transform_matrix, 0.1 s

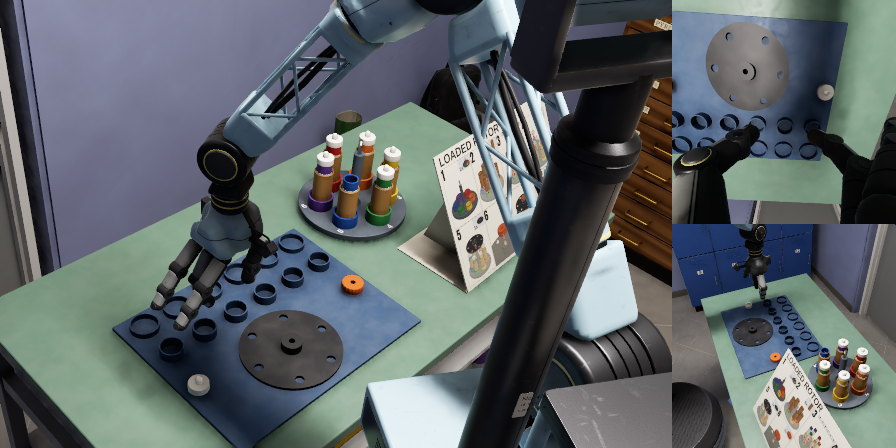R 555 351 1032, 0 -1 -100, -53 85 0, 65, tips 0 -45 176, 30 125 157, 0 42 178, -30 124 157. Camera -465 525 2007, 74 -26 -62, -25 -96 10
matrix: -0.850 -0.527 -0.003 0.555 -0.527 0.850 -0.007 0.351 0.006 -0.005 -1.000 1.032; gripper: 0.065; thumb: 0.000 -0.045 0.176; index: 0.030 0.125 0.157; middle: 0.000 0.042 0.178; ring: -0.030 0.124 0.157

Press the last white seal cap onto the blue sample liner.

matrix: -0.849 -0.529 -0.007 0.511 -0.529 0.849 -0.005 0.382 0.008 -0.001 -1.000 1.023; middle: 0.000 0.043 0.178
